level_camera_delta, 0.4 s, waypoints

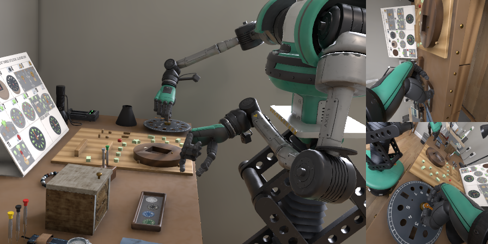R -23 392 1474, -1 100 -1, -13 -1 -99, 11, tips 18 28 106, 18 65 108, 6 44 74, -10 40 66, -22 39 59. L 58 375 949, -30 71 -64, 90 -1 -44, 17, tips 15 -24 124, 15 -69 126, 7 -43 74, -10 -40 66, -21 -39 60. Base. Camera 1206, 2 26 97, 100 -10 0

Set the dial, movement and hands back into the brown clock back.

R500500500500500500491t500504500i501491500m500500500r500500500l500500499 L500500500500500500501t500500500i500500500m500500500r500500499l500500500 B500500500
